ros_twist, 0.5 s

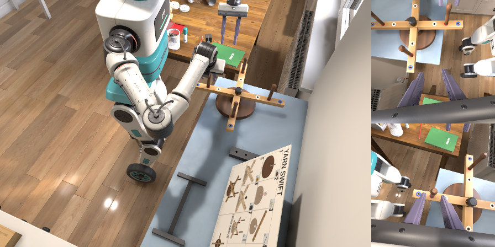R 357 -63 996, 2 47 -88, 100 -3 1, 39. L 410 174 1014, 5 -36 -93, -99 -12 -1, 48. Base. Camera 437 -902 1810, -12 57 -81, 98 22 1

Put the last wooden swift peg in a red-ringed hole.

right_twist: {linear: {x: 0.020, y: -0.105, z: 0.148}, angular: {x: 0.10, y: -0.02, z: -0.56}}
right_gripper: {position: 0.039}
left_twist: {linear: {x: 0.000, y: 0.000, z: 0.000}, angular: {x: 0.00, y: 0.00, z: 0.00}}
left_gripper: {position: 0.048}
cmd_vel: {linear: {x: 0.000, y: 0.000}, angular: {z: 0.000}}
